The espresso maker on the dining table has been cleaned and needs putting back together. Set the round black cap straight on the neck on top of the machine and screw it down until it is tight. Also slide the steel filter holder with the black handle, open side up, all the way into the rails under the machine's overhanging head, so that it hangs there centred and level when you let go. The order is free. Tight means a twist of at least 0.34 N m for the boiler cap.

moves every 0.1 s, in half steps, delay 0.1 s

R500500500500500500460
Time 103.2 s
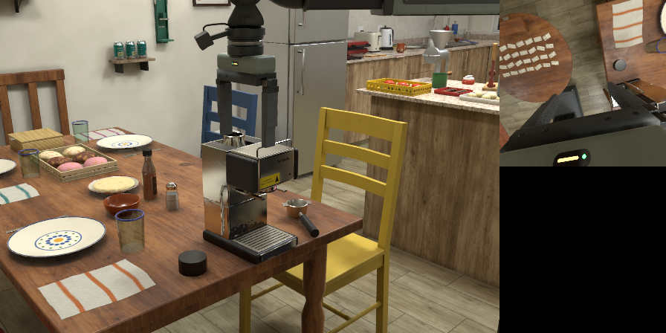C518 R499561478500600500434500575110e524494479

R502500518501510502460
R504500547499524504460
R509500581499540504460
R514500605500552506480
R518498618500560508500
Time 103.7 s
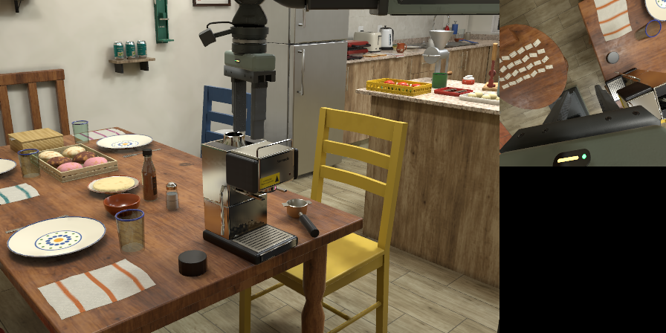C518 R500561490497600500452499588050e526494487

R523498621500562508500
R529498619500562508500
R535498619501562510500
R541498617499562511500
R544498614499562509500
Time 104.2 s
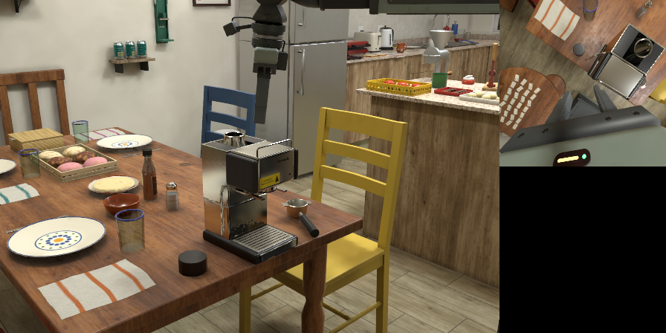C518 R506561522489599503508498600050e536494512

R549498610500562508500
R553496609501562510500
R558496605499562511500
R562496604499562511500
R568496602499562511500
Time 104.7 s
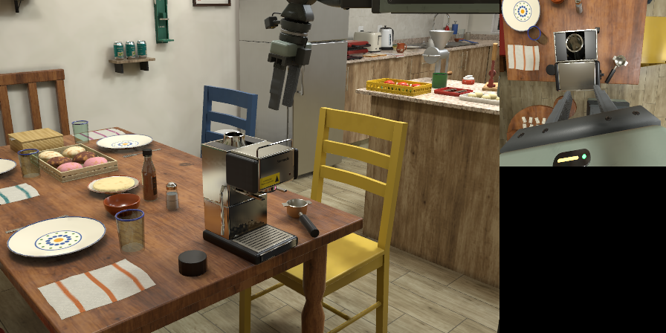C518 R520560552483598508561504579050e551494533

R573496599499562511500
R572496591499558511500
R570496583500554508500
R560496565500544508500
R547496550500534506500
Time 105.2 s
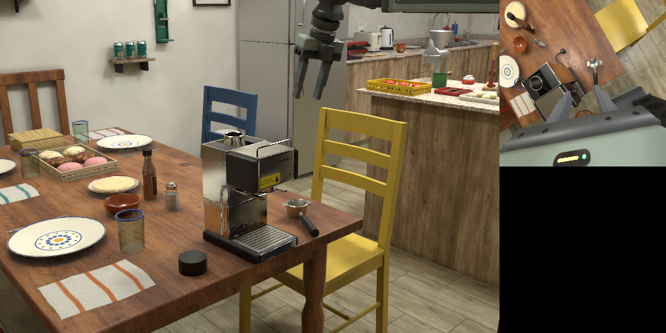C518 R537559577480597516592513536050e569494550

R530498530501522504500
hold
hold
hold
hold
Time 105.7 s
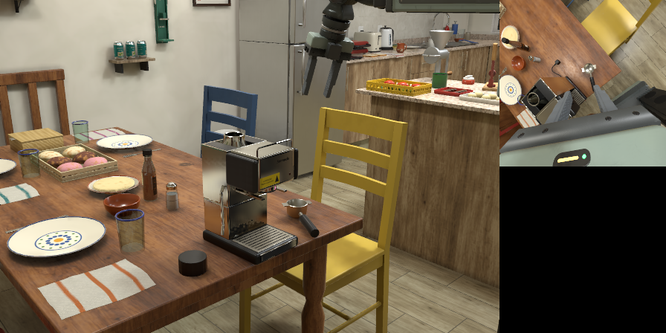C518 R543558582480596519596516524050e575494553

hold
R500504500
R500512500e500512500
R500520500e500520500
R500528500e500528500
R500534500e500534500
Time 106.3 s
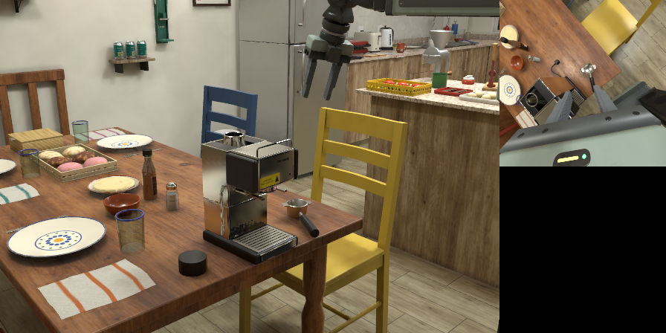C518 R543561582480596519596516524050e575496553

R500542500e498540501
R500548500e497544503
R500556500e494544506
R500558500e494546506
R500556500e497544503
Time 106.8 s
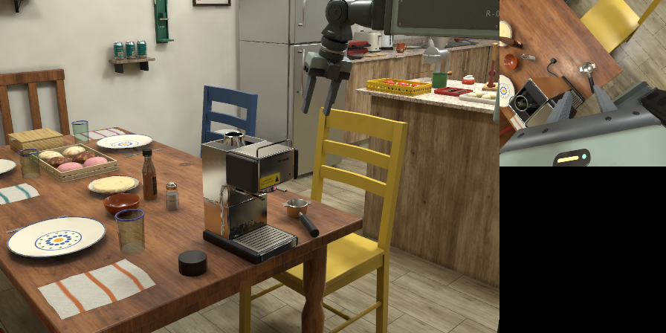C518 R543572582480596518596515524050e575507554

R499556498e498544501
R499554498e498544501
R500558500e497544503
R500556500e499544503
R500558500e499544503
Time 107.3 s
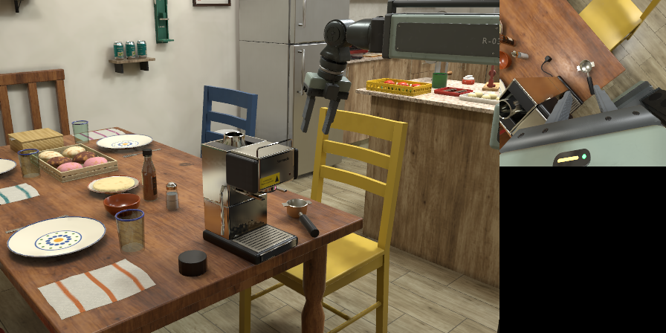C518 R543584582481596518596515524050e574520554

R500556500e498544501
R500558500e499544503
R500556500e499544503
R500554500e500544500
R500554500e500544500
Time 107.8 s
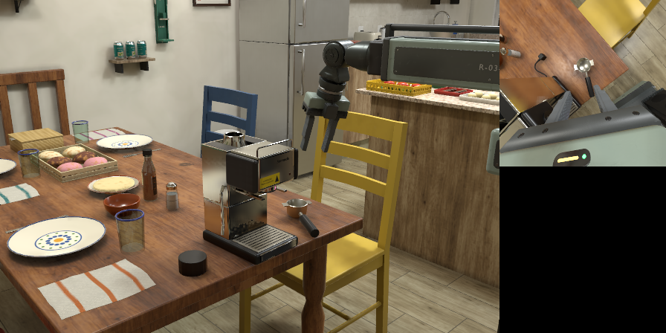C518 R543597582481597518596515524050e574532554

R500556500e498544501
R500554500e498544501
R500554500e498544501
R500558500e497544503
R500556500e499544503
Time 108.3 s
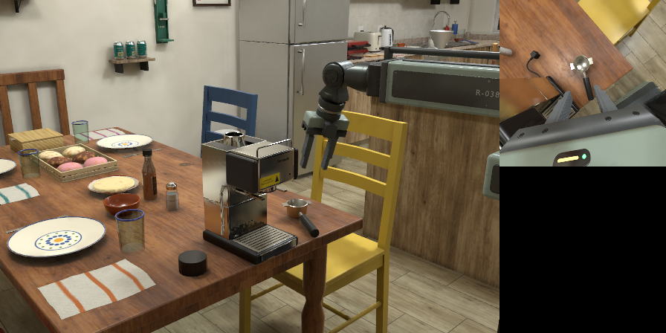C518 R543609582481596518596515524050e574545554

R500556500e498544501
R500554500e500544500
R500556500e498544501
R500556500e498546501
R500554500e498544501
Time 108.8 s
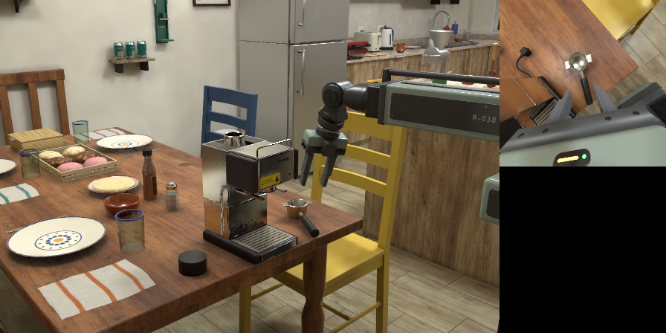C518 R543622582481596518596515524050e574557554

R499554498e498544501
R499554498e498544501
R500550500e500544500
R500544500e503544497
R500534500e503536497
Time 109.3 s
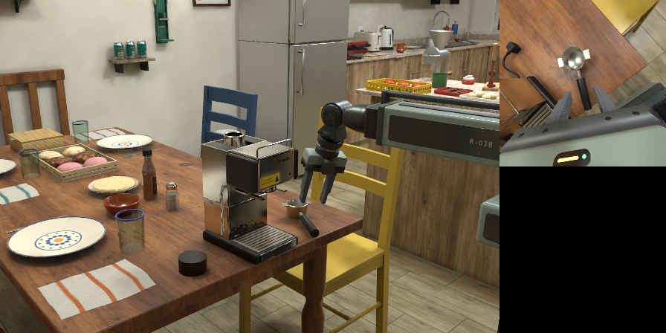C518 R543634582480596518596515524050e575570554

R500522500e500522500
R500512500e499512503
R500504500
hold
hold
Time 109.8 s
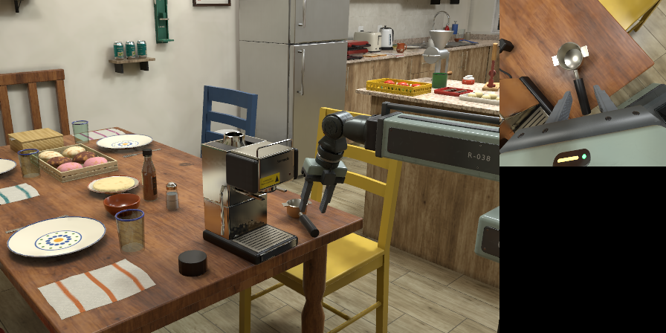C518 R543640582480596519596516524050e575576553

hold
R499506496491498490500
R496512489481498481500
R495514483473496473500
R495510478469496468500
R494504481473498473500
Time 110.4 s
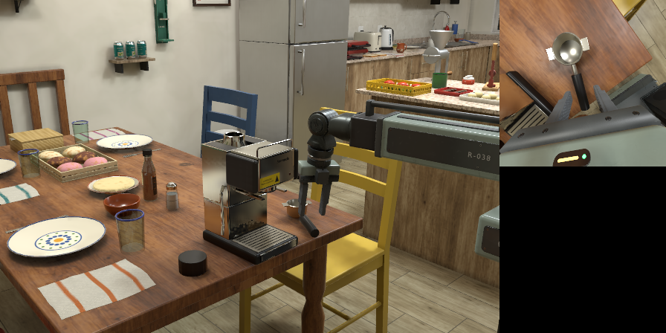C518 R542642579495600504597504525050e567575559

R493498485481498481500
R498496492490498488500
hold
hold
hold
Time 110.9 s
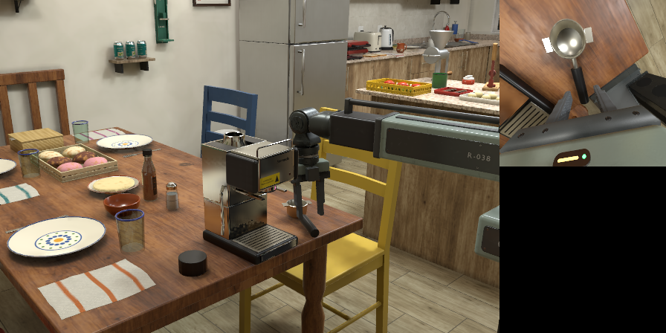C518 R541642577508599493596494526050e555575566

R500506500
R500518500e503518501
R500534500e503534501
R498544501e500542500
R500542500e500544500
R500530500e500530500
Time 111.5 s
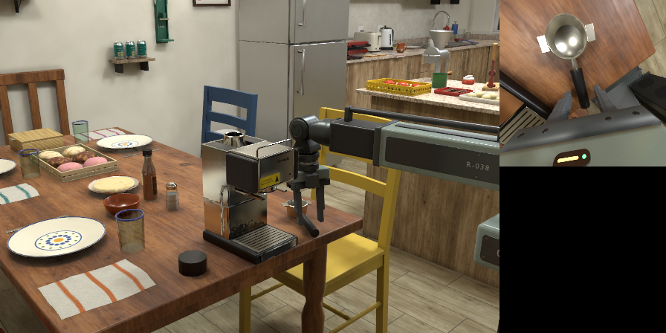C518 R541648577508599493596494526050e555582566

hold
hold
hold
hold
R500500500500500500460
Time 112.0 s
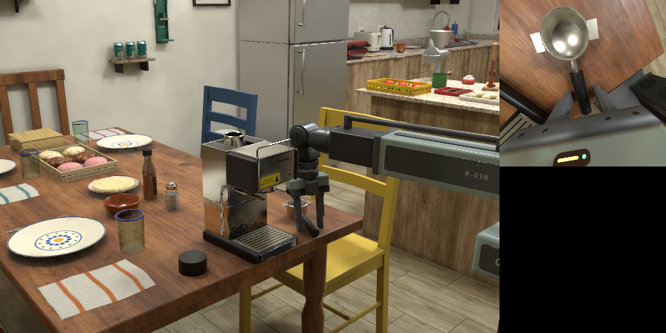C518 R541652577508599493596494526050e555585566

R500500500500500500460
R500500500500500500460
hold
R500500500500500500460
R500500500500502500490
R500500500500502500490
R500500500500500500490
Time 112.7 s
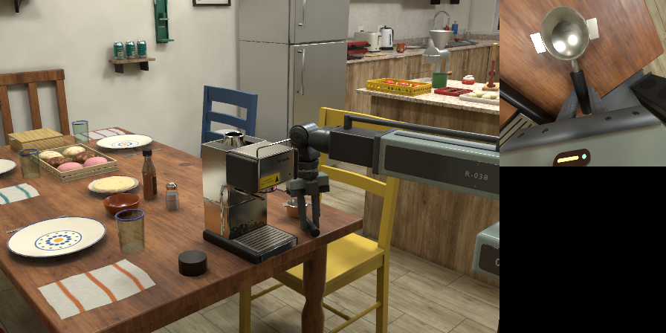C518 R541652577508599493596494526025e555585566

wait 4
R500498500
R500490500e501490502
R500474500e502476499
R500458500e502462499
R500446500e500454500
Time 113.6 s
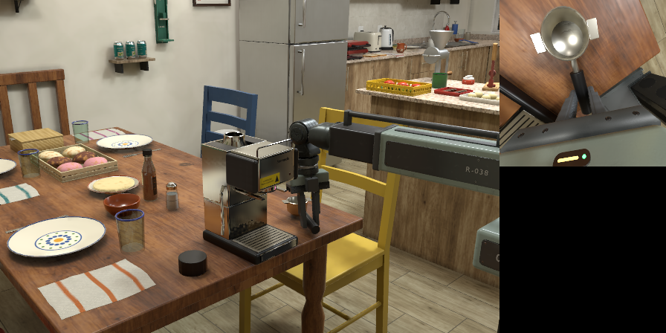C518 R541649577508599492596494526025e555583566

R500440500e498454501
R500442500503500501500e500456500
R500440500e500456500
R500440500e500456500
R500442500e500456500
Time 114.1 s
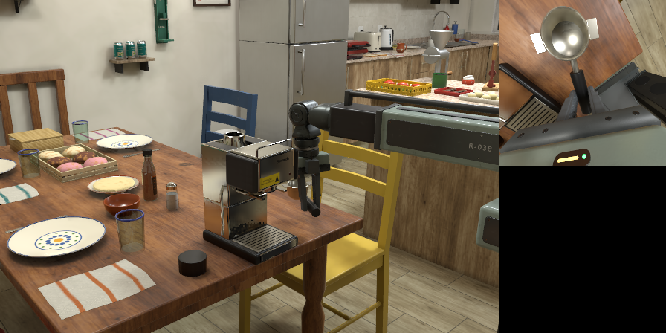C518 R541636577508599492596494526025e555570566

R500442500e500456500
R500452500e501456497
R500466500e503468497
R500486500e501488497
Re500502500
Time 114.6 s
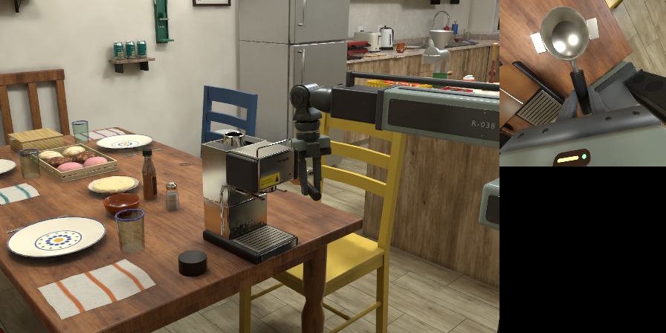C518 R541625577507599493596495526025e556559566

hold
hold
R521498481500492500500
R545498457497484499500
R559498427496476495500
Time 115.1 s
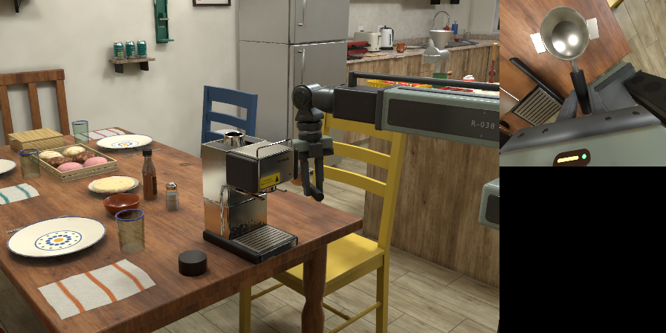C518 R544625574508599492595495530025e557559565

R559498408494470494500
R551496396492464494500
R538494394492462494500
R506496398494462494500
R471498406497466497500
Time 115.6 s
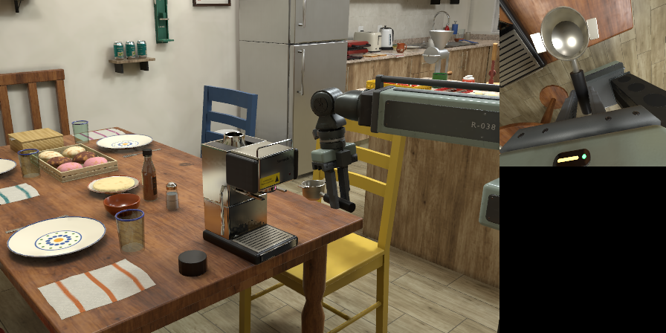C518 R558625549516598490581493557025e568559544

R446500414500474500500
R436502415503482503500
R434504422506490506500
R436504430507496510500
R447504445507502510500
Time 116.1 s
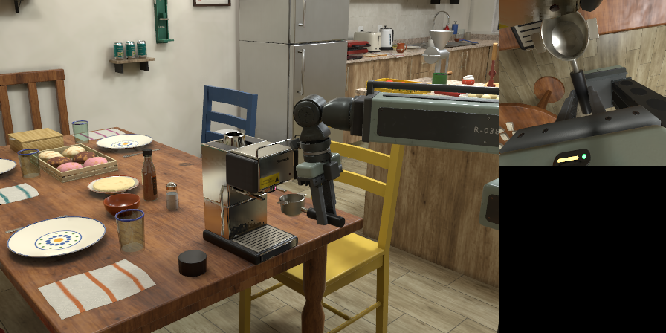C518 R544625527517599496569491571025e557559522

R456504461505504509500
R474502479
hold
hold
R501500502503500501500
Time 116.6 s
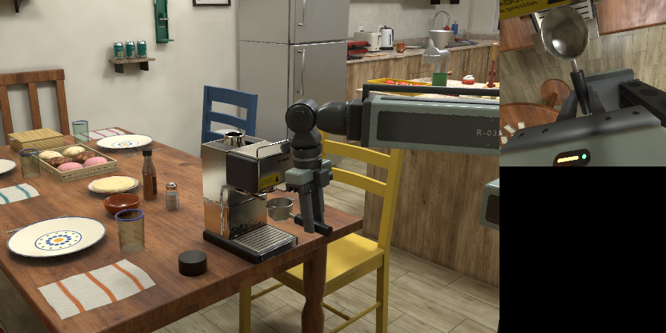C518 R537625519512599498571493570025e553559513

hold
hold
R500500500501500502500
hold
R499498503
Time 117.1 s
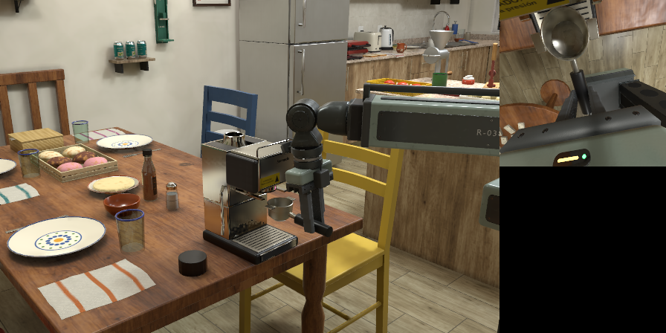C518 R537626519512599498571493570025e553559513

R500498508
R501500510
hold
hold
hold
hold
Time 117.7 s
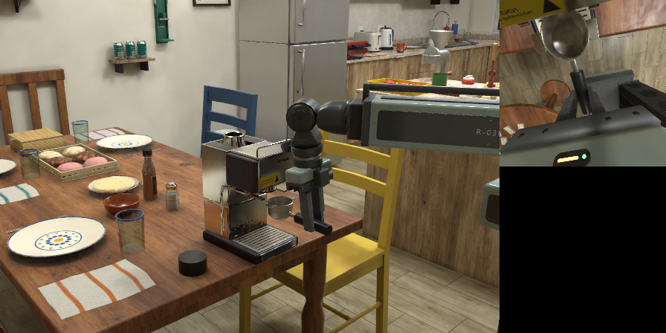C518 R537625521512599498571493570025e553559514

R500498500
R500496500
R500494500
R500494500
R500494500
R500492500
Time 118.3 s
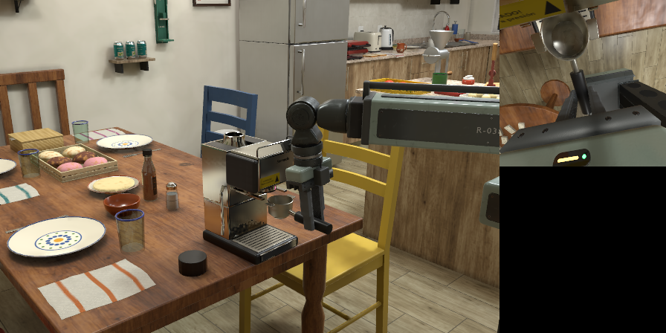C518 R537624521512599498571493570025e553558514

R500490500
R500490500
R500490500
R500490500
R500490500
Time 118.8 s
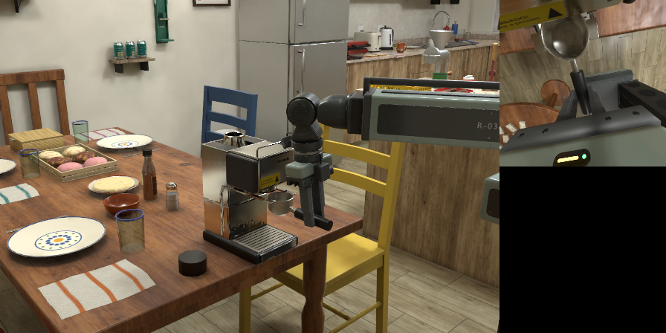C518 R537622521512599498571493570025e553555514

R498492501
R498492501
R500500500e500502500
Re504506499
hold
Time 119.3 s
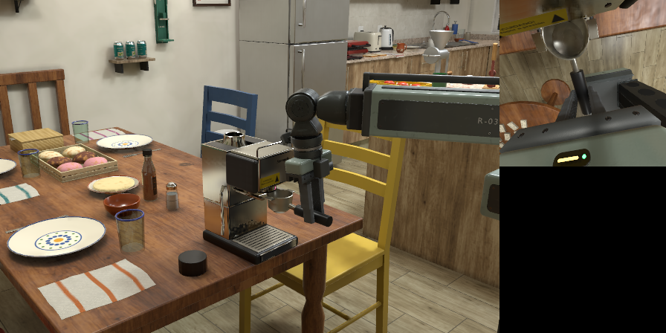C518 R537620521512599498571493570025e553554514

hold
hold
R500500500503500501500
R501500502504500501500
R499500504507500502500
R496500508
